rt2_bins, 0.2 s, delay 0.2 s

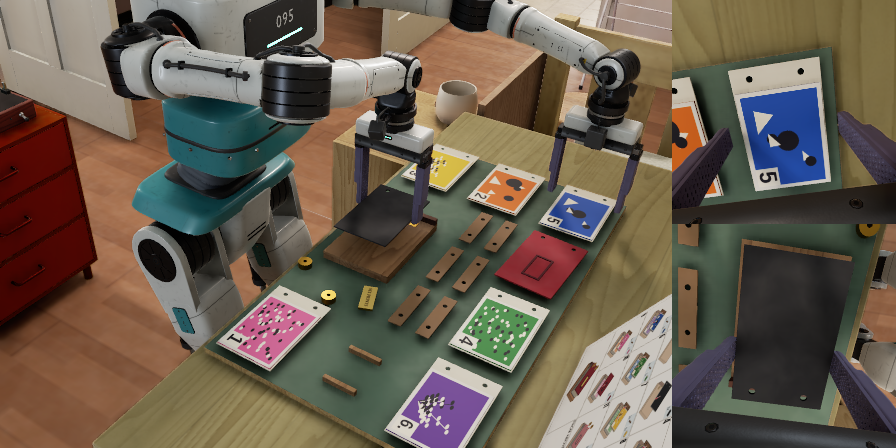R 352 27 85, 0 -1 -100, -100 1 0, 104. L 632 306 58, 0 0 -100, 100 -1 0, 119. Base. Camera 863 -970 844, -43 69 -58, 84 54 1

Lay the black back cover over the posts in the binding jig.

0 129 128 125 128 128 128 60 128 128 128 128 128 128 18 128 128 128
